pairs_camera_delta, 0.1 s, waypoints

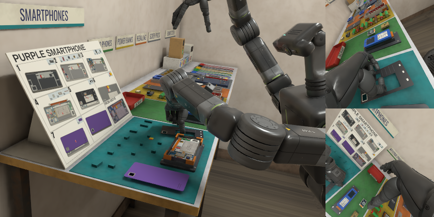R 102 -283 990, -9 94 32, -100 -10 0, 96, tips 15 -12 123, 21 106 124, 4 106 125, -13 107 122, -28 104 102. L 68 77 974, 7 95 32, -4 32 -95, 13, tips 17 -26 107, 18 -65 108, 6 -43 74, -10 -40 66, -21 -39 60. Base. Camera 386, 9 -94 -32

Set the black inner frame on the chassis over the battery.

R: position x=+0 y=+1 z=+0 | L: position x=-1 y=+0 z=+0 rotation rx=+0.0 ry=-0.2 rz=+0.1 grip=-3 thumb thumb_x=+0 thumb_y=-1 thumb_z=-2 index index_x=+0 index_y=+2 index_z=-2 middle middle_x=+0 middle_y=+0 middle_z=-3 ring ring_x=+0 ring_y=+0 ring_z=-3 little little_x=+0 little_y=+0 little_z=-3 | base forward=-1 left=+0 turn_left=+0.0
